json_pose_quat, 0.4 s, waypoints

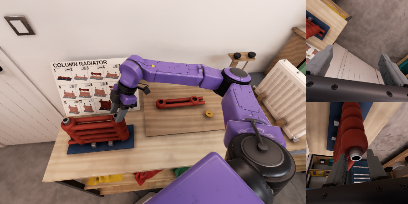R 458 -88 213, -3 50 -87, -100 -5 0, 40. L 469 372 460, 0 0 -100, 0 100 0, 94. Base. Head -33 52. Camera 114 -41 695, 52 -34 -78, -54 -84 0
{"right": {"position": [0.458, -0.088, 0.213], "rotation": [0.179, -0.701, 0.664, 0.188], "gripper": 0.040}, "left": {"position": [0.469, 0.372, 0.460], "rotation": [0.000, 0.000, -1.000, 0.000], "gripper": 0.094}, "base": [0.000, 0.000, 0.000], "head": [-0.574, 0.902]}

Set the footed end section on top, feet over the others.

{"right": {"position": [0.463, -0.120, 0.231], "rotation": [0.157, -0.680, 0.699, 0.153]}, "head": [-0.572, 0.901]}
